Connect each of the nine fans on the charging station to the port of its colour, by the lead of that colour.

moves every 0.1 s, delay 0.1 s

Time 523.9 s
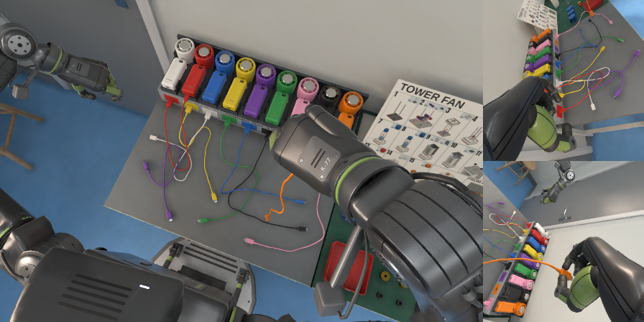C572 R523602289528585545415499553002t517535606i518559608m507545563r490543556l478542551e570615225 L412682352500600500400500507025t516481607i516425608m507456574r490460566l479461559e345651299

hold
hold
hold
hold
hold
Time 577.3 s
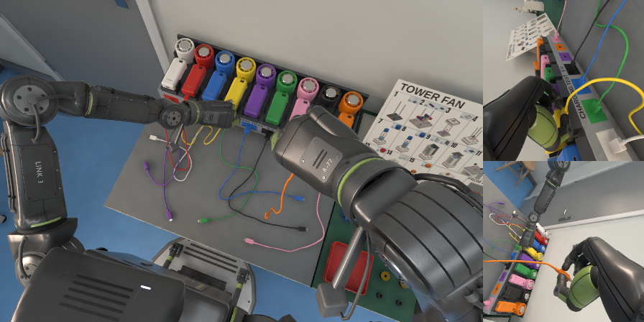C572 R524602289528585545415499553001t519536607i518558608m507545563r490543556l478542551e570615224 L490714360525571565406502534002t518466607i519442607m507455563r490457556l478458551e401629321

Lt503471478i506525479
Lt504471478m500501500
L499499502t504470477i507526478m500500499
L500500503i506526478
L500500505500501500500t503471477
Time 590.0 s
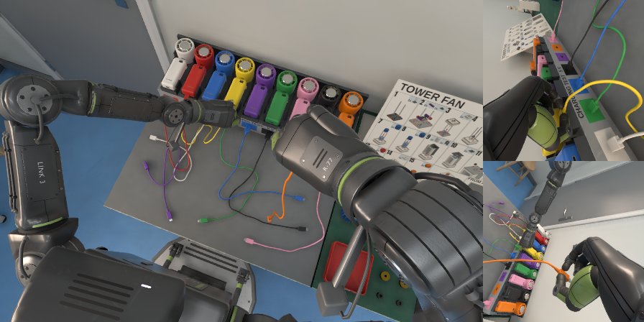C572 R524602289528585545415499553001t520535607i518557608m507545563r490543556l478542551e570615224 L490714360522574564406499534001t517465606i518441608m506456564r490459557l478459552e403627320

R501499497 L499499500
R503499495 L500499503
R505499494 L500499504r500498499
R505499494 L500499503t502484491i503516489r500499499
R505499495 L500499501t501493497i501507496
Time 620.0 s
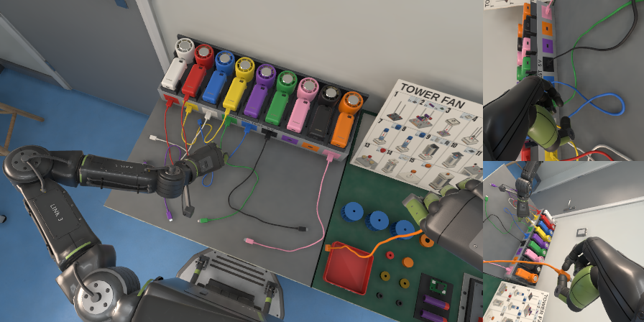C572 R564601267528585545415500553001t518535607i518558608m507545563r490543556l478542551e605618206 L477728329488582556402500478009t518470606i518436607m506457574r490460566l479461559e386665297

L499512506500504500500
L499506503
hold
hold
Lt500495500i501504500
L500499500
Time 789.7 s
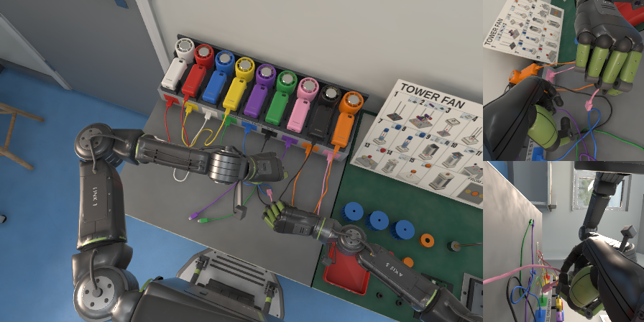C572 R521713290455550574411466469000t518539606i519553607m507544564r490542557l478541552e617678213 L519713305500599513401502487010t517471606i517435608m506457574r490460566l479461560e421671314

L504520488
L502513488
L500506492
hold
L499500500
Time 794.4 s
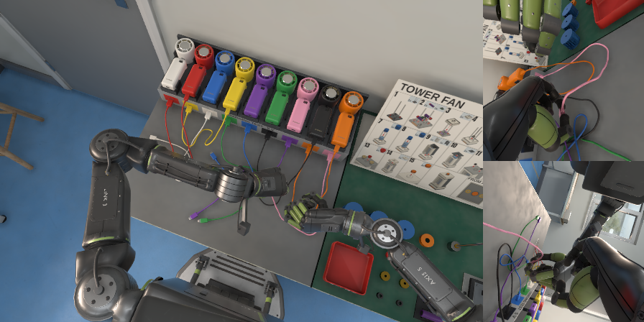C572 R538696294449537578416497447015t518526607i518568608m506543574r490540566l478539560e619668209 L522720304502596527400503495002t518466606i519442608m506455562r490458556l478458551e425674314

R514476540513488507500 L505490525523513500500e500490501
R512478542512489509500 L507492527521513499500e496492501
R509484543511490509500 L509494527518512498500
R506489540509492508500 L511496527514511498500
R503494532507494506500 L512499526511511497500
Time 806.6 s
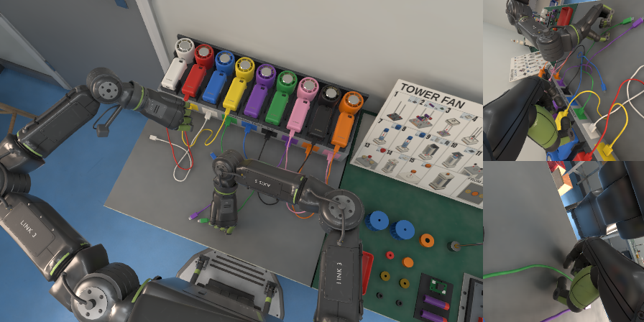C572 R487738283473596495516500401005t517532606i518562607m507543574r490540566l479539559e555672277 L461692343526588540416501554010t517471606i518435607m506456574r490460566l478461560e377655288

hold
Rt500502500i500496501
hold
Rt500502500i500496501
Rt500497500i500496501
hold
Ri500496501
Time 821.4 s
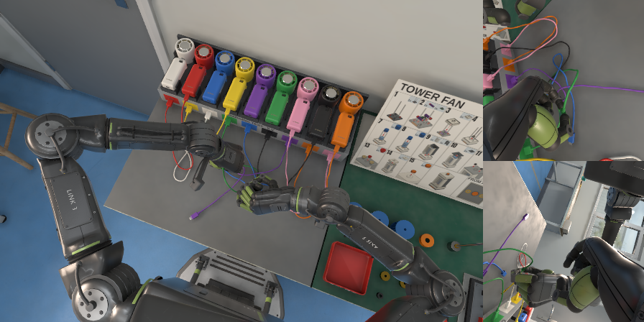C572 R508692302443538573421499439009t518529607i518565608m507543574r490540566l478539559e607687234 L488721319478595522404475513002t518466606i518442608m507455562r489457556l478459551e403646307

R531483526509495507500 L514490510518497479500
R530486529509495507500 L519492512516500482500
R527489532509495508500 L523494516515503487500
R524493535509494508500 L525496518513504491500
R520497535509494508500 L525498517511505493500
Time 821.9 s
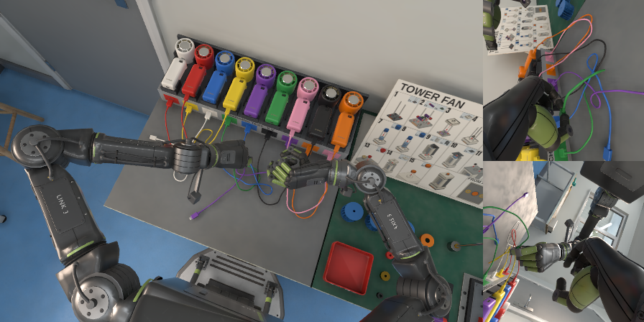C572 R523683318431517571428499431010t518529607i518565608m507543574r490540566l478539559e601694239 L500717327508587549401504510002t518466606i518442608m507455562r489457556l478459551e400655306

R515498529508496507500 L524498517511506494500
R510498520506498505500 L524498517510506495500
R504499510503499502500 L524498516510505495500
R501499502 L523498516510505494500
L521499514509505495500
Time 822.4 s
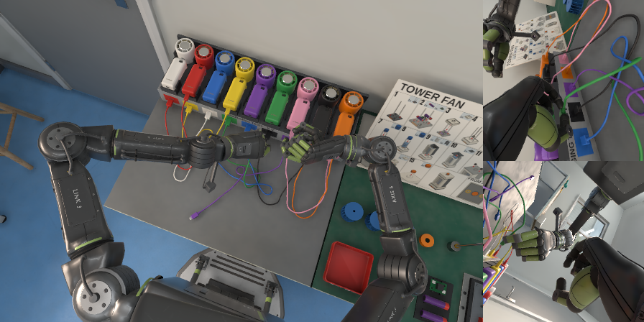C572 R529682330426503567433500426010t518529607i518565608m507543574r490540566l478539559e595695246 L514716338523574563403512521002t518466606i518442608m507455562r489457556l478459551e408662310

L517499512508504496500
L510498507
hold
hold
hold
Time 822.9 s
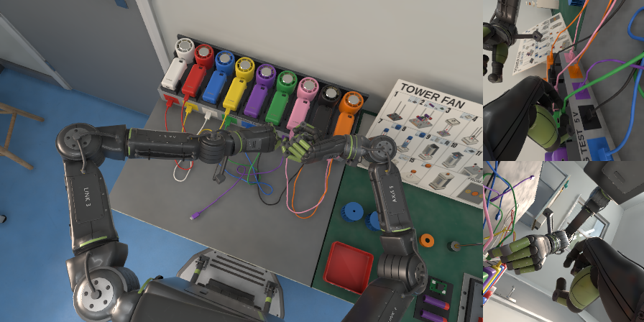C572 R529682330426503567433500426010t518529607i518565608m507543574r490540566l478539559e595695246 L521715342529567568405514527002t518466606i518442608m507455562r489457556l478459551e411665312

L501498501501502503500
L503497503501504506500
L504497504501505507500e516470504
L503497505501505506500
L502497505501503504500
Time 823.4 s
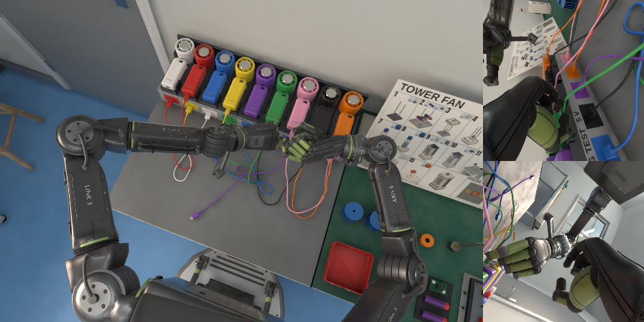C572 R529682330426503567433500426010t518529607i518565608m507543574r490540566l478539559e595695246 L522715344528569567406506533002t518466606i518442608m507455562r489457556l478459551e415657313

L501499503500501502500
L500498501
hold
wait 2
L500500500
L501500501
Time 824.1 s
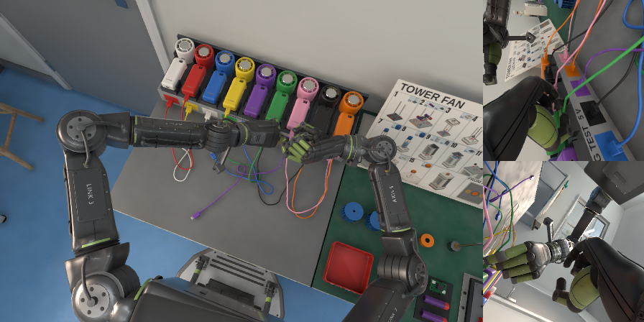C572 R529682330426503567433500426010t518529607i518565608m507543574r490540566l478539559e595695246 L522714346527569567406503535002t518466606i518442608m507455562r489457556l478459551e418651313

L501499501
hold
L500499500
L500499500
L500499500
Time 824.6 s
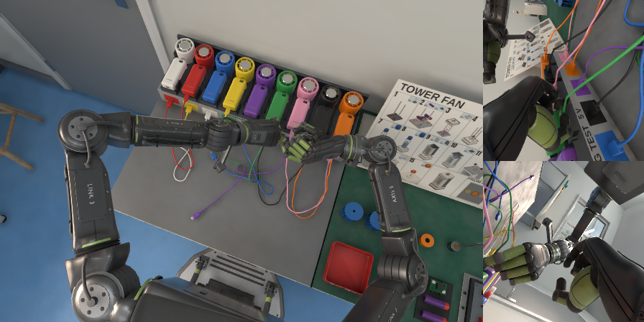C572 R529682330426503567433500426010t518529607i518565608m507543574r490540566l478539559e595694246 L523714347527569567406503535002t518466606i518442608m507455562r489457556l478459551e418651313

hold
L500499500
hold
L500499500
L500499501
hold
L500499501t500490495
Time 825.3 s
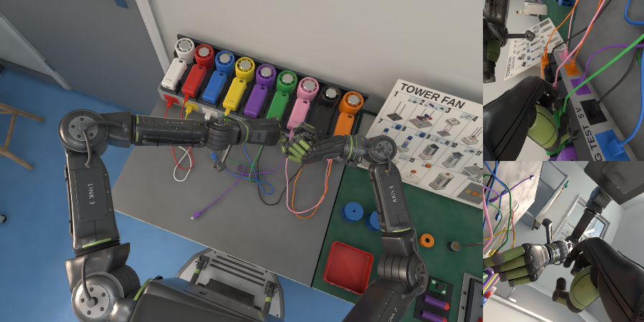C572 R529682330426503567433500426010t518529607i518565608m507543574r490540566l478539559e595695246 L523714347527569567406503535002t518466606i518442608m507455562r489457556l478459551e419651313

hold
L500499501
hold
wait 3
L500499502501500501500t501487494i503514491m500500501
L500499503501500502500t502479488i505520485
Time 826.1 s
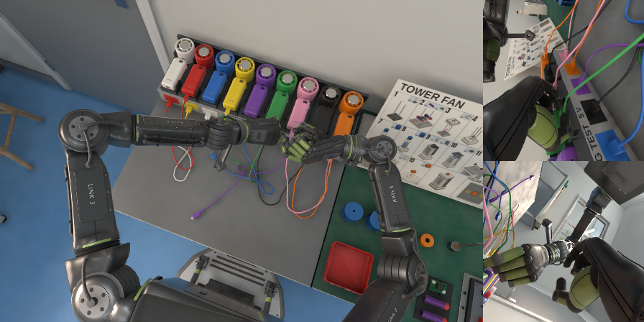C572 R529682330426503567433500426010t518529607i518565608m507543574r490540566l478539559e595694246 L523715347527569567406503535002t518466606i518442608m507455562r489457556l478459551e419651313

L500499504501500502500t502476485i505522483
L500498505501500502500t503475484i506523482
L500498506501499502500t502475484
L501498506501499502500
L500499506
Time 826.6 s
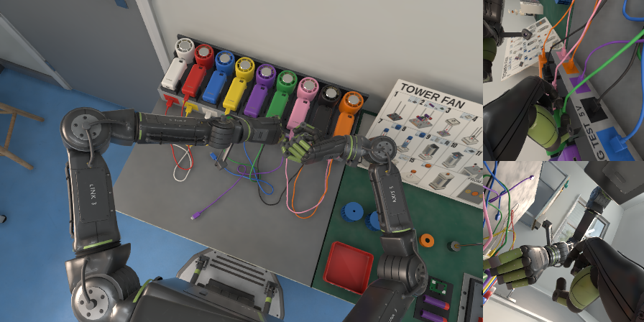C572 R529682330426503567433500426010t518529607i518565608m507543574r490540566l478539559e595694246 L523714348524569568406499535002t519466607i518442607m507455563r489457556l478459551e422647313

L499499506
hold
L500499506
L500499506501499501500
hold
hold
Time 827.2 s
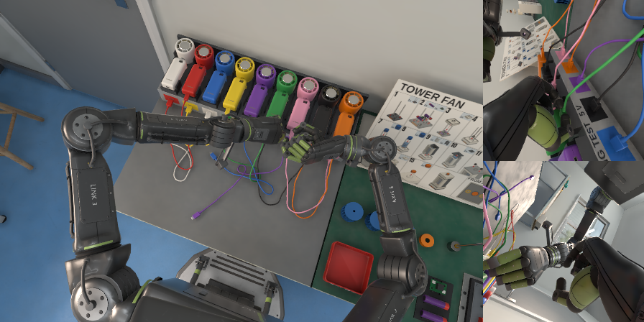C572 R529682330426503567433500426010t518529607i518565608m507543574r490540566l478539559e595694246 L523714349523569568406498535002t519466607i518442607m507455563r489457556l478459551e423647313

L499499502
L499499499
L499499496500500500500
L498499494
hold
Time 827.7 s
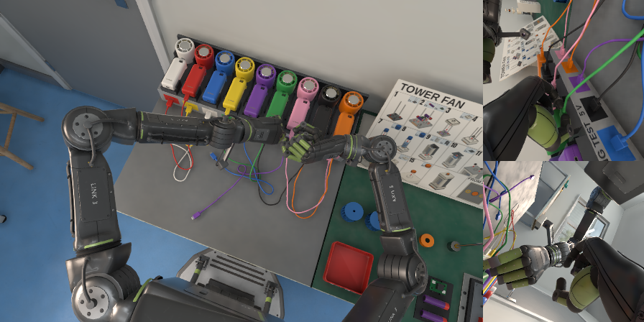C572 R529683330426503567433500426010t518529607i518565608m507543574r490540566l478539559e595694246 L523714348523569568406497535002t519466607i518442608m507455563r489457556l478459551e422647313

L499499496
hold
hold
L500499500
R500499497499500499500 L501499503
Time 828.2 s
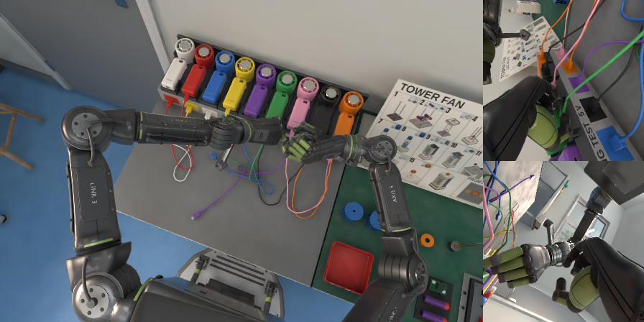C572 R529682330426503567433500426010t518529607i518565608m507543574r490540566l478539559e595695246 L523714348523569568406497534002t518466607i518442608m507455563r489457556l478459551e422647313

R504501492496500495500 L500499504
R509503485492499491500i500499500 L500499502t501480488i504519487
R514506478487499486500 L500499500t500493496i501507496
R517508473484499482500t500501500 L499499497t500501500i500499500
R517509471483498480500 Lt500503500i500497500
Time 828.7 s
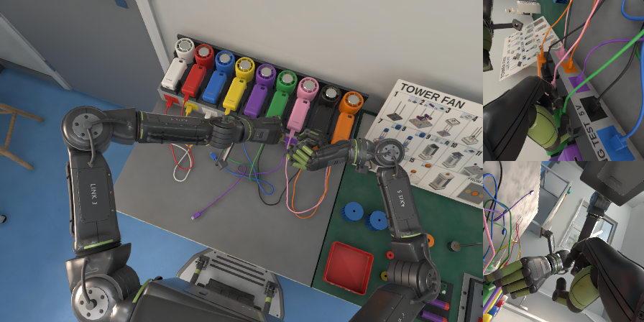C572 R534686322428526564433500426009t518529607i518564608m507543574r490540566l478539559e603687241 L523714348523569568406497535002t518466607i518442608m507455563r489457556l478459551e422647313

R516510471482498479500 Lt500506500i499495500
R515511472482498479500 Lt500510501i499489499m500501505r500500503l500501501
R513513474482497480500i500499500 L499498498t500507501i499492500m500502507r500501504l501502505
R511515476482497479500 L496492491t499502500m500501507r500502507l500501504
R510516477483497479500 L493485482i500501500m500500506r500501504l501501503
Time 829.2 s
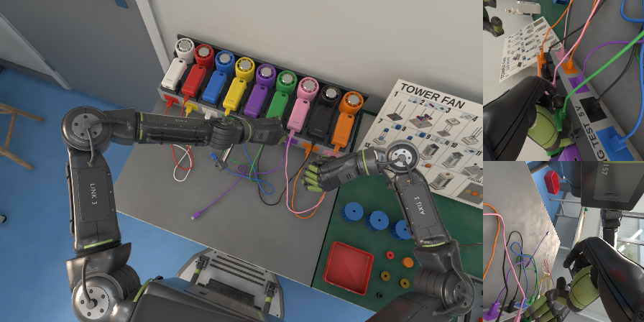C572 R544695307445570545437500423008t518530607i518564608m507543574r490540566l478539559e608675239 L523714347523569568406497535016t518476608i517432608m507457569r490458559l478460554e421647313

R509516479484497480500 L489481474500501500500t500498499i500501500r500499503l500500502
R508515480485498481500 L484480470499502500500t500498499m500500503r500501504l501501504
R506512484488498484500 L477482465497505500500t501494498i501504498m500500501r500501502l501500503
R504509489491498489500 L472485463495507500500t500498500i500503500r500501502l501500502e473472481
R501504494495499494500 L479488473494506501500t500495498i501506498m500500499r500500499l501500500e485469483
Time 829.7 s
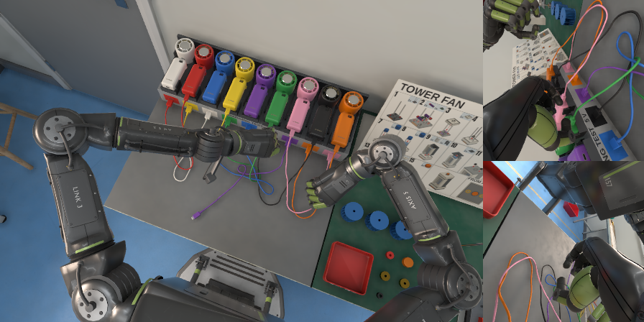C572 R550704296472594521440501420008t518530607i518563608m507543574r490540566l478539559e606670243 L514705331527571565408499540010t518471606i518434607m507457574r490460565l479461559e408638307

R500501497 L489490486494504502500t500501501i500500501m500500501r500500501l500500501e499470487
L495492492495503503500t500496498i501505498m500500499r500500499l500500499
L496493493495502503500t500502501i499498501m500500501r500500501l500500501
L495491496496501502500e513465485
L493490498497500502500e504480489
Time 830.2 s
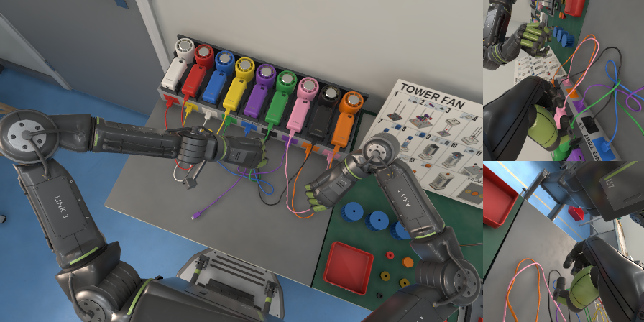C572 R550705295475595518441500419008t518530607i518563608m507543574r490540566l478539559e606670243 L508700324528578556411500546007t518469606i518437607m507457574r490460566l478461559e410621299

L493491495496501502500e495495495
L495492492495502502500e489507500
L495492492495502502500
L493490492494502503500
L490484490492503505500
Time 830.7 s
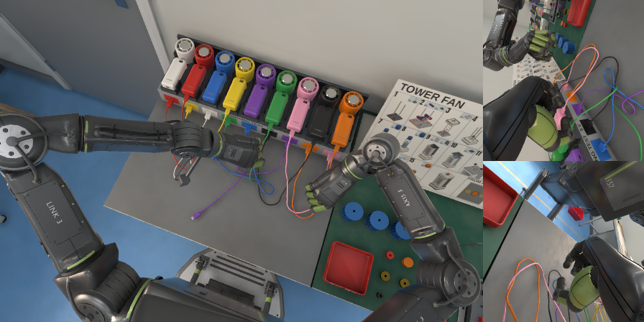C572 R550705295475595518441500419008t518530607i518563608m507543574r490540566l478539559e606670243 L505696322526583549412500548009t517471606i518435608m507457574r490460566l479461560e404624298

L491485491492503504500
L496492495
L499498498499500501500
hold
hold
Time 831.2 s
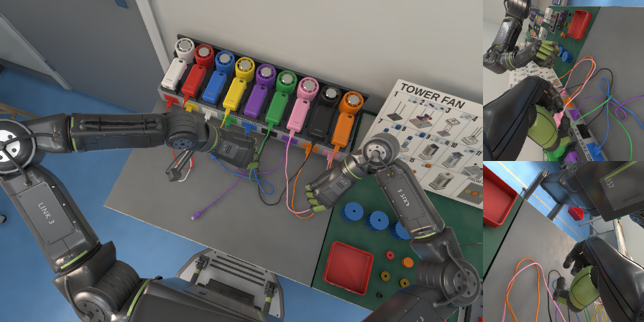C572 R550705295475595518441500419008t518530607i518563608m507543574r490540566l478539559e606670243 L502692319523588541414500550010t517471606i518435608m507457574r490460566l479461560e401627298

B500502500
B500510500
B500522500
B500534500
B500544500
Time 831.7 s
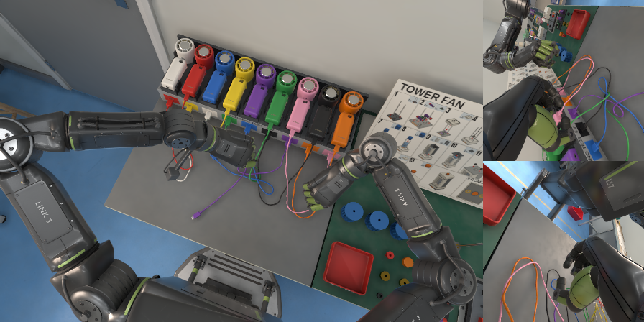C572 R545705297475595519441500420008t518530607i518563608m507543574r490540566l478539559e598670246 L498691320523588541414499550010t517471606i518435608m507457574r490460566l479461560e392628301

B501551501
B501556501
B500560500
B500561500
B501559500
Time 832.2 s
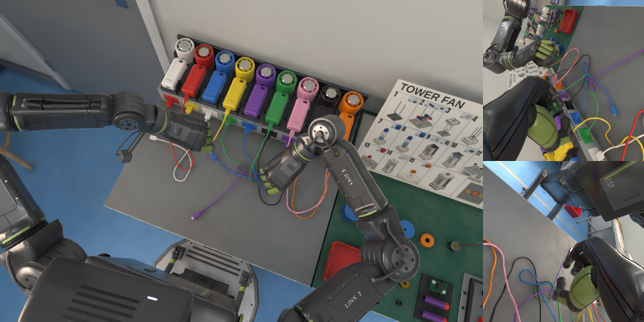C572 R516705308475595518441500419008t518530607i518563608m507543574r490540566l478539559e568670257 L468692331523588541414500550010t517471606i518435608m507457574r490460566l479461560e363627312

B501556501
B500550501
B500543500
B500533500
B500522500
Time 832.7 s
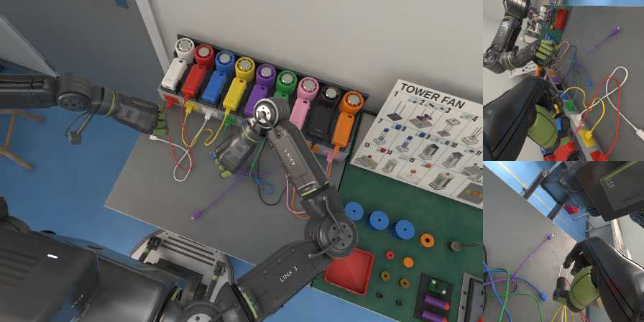C572 R489705318476595518441500419008t518530607i518563608m507543574r490540566l478539559e544670266 L441692341524588541413500550010t517471606i518435608m507457574r490460566l479461560e339627321

B500511500
hold
hold
hold
hold
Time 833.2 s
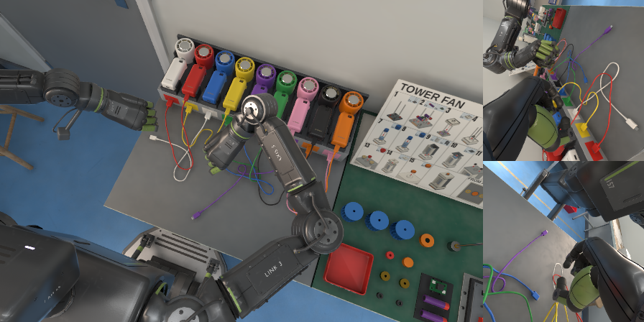C572 R486705319475595518441500419008t518530607i518563608m507543574r490540566l478539559e541670267 L438692342523588541413499550010t517471606i518435608m507457574r490460566l479461560e336627322

hold
hold
hold
hold
R502509500
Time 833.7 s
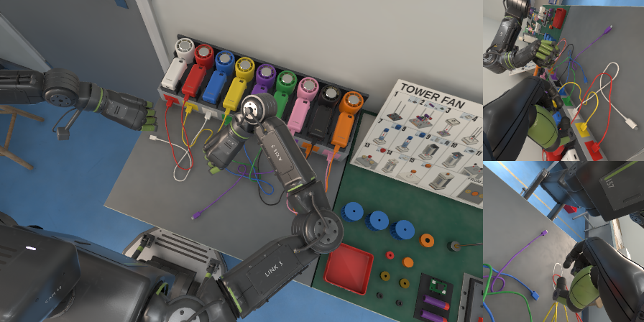C572 R485705319475595518441500419008t518530607i518563608m507543574r490540566l478539559e541670267 L437692343523588541413500550010t517471606i518435608m507457574r490460566l479461560e336627322

R503520501499500499500
R505532502499499499500t500503499i501497499r500500499
R506540503499499498500t500502500i500498500r500500501
R506542503t500502499i500497499r500500499
R504540503499500498500t500499500i499500500r500500501
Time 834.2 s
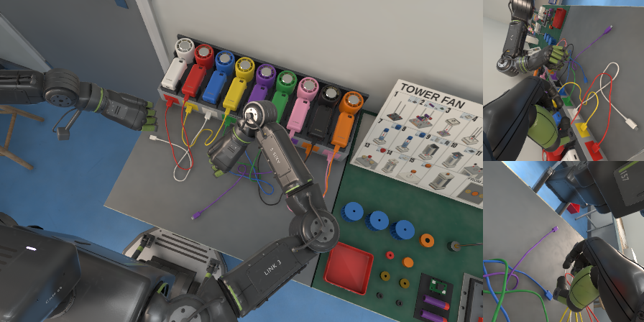C572 R488721321477596516442500419005t518532606i518561608m507543574r490540566l478539559e540678268 L437692343523588541413500550010t517471606i518435608m507457574r490460566l479461560e336627322

R501531501t500502499i501497499m500500499r500500499
R499521500500500499500t500500501i500500501m499500500r500500501
R499510500500500499500
R500502499
Ri500501500
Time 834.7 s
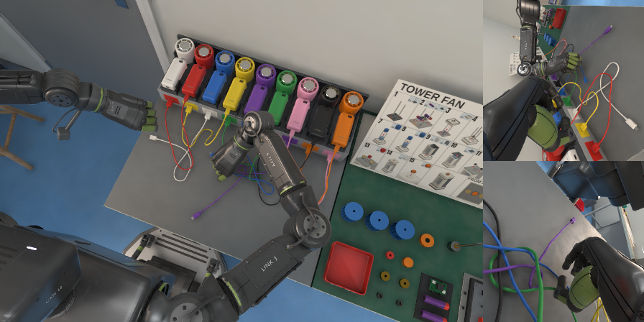C572 R488734321479597515442500419004t518533607i518561608m506543574r490540566l478539559e538682268 L437692343523588541413500550010t517471606i518435608m507457574r490460566l479461560e336627322

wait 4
R499499500
hold
hold
hold
R500506500
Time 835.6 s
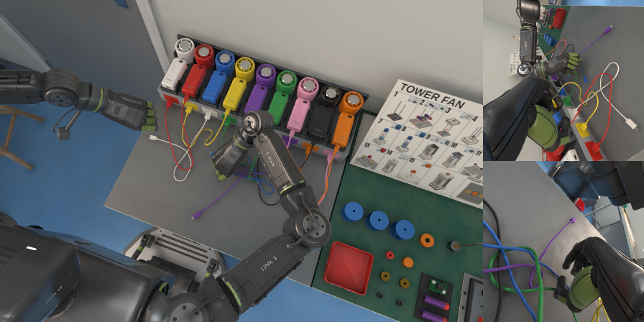C572 R488734322479597515442500419005t518533607i518561608m506543574r490540566l478539559e538682269 L437692343523588541413500550010t517471606i518435608m507457574r490460566l479461560e336627322

R499512502
R499513501
R500510500
R500505499
Ri500499501
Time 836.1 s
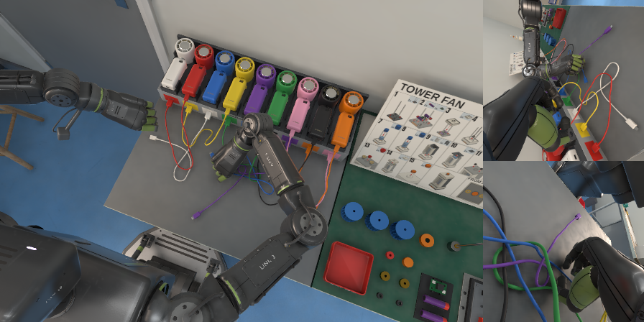C572 R488738322479597515442500419004t518533606i518561607m506543574r490540566l478539559e537684269 L437692342523588541413500550010t517471606i518435608m507457574r490460566l479461560e336627322

Rt500505500i500496501
hold
Ri500496501
Ri500496501
Ri500496501
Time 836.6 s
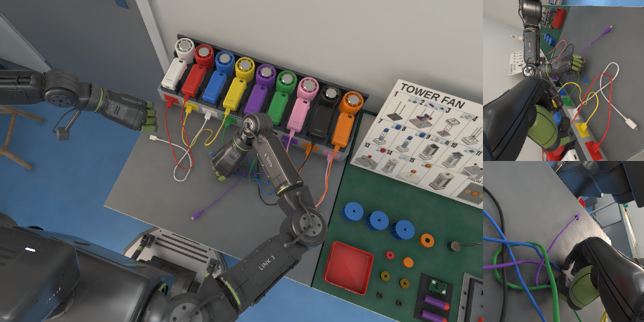C572 R488738322479597515442500419000t518538606i518558607m506543574r490540566l478539559e537684269 L437692342523588541413500550010t517471606i518435608m507457574r490460566l479461560e336627322

Rt500501500i501496501
Rt500502500i501496501
Rt500503500i501496500
Rt500504500i500496500
Rt500504500i499501501
R501501500t500504500
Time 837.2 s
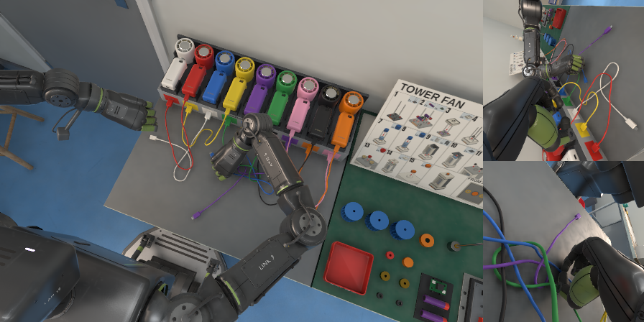C572 R488738322479597515442500419000t517541606i519554607m506543574r490540566l478539559e536684269 L437692343523588541413500550010t517471606i518435608m507457574r490460566l479461560e336627322

R501496499t500504500
R498489497t501504500
R495482496t500501498i500498499
R493479495t501505496i501494497m500500499r500500498l501501499
R493479494t502508494i502491495m501500497r500500497l501500497
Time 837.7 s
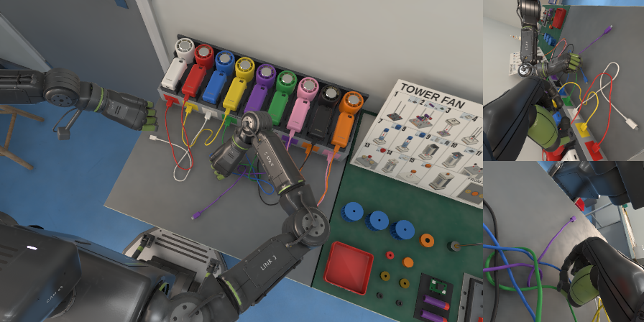C572 R486732321479597515442500419000t517543607i519555608m506543574r490540566l479539559e538681269 L437692343523588541413500550010t517471606i518435608m507457574r490460566l479461560e336627322

R493480494t502510494i502491495r500500497l501500497
R494481494m500500497r500500497l501500497
R496486496m500500497r500500497l501501497
R498493498m500500497r500500497
Rm500500497r500500497l500500498
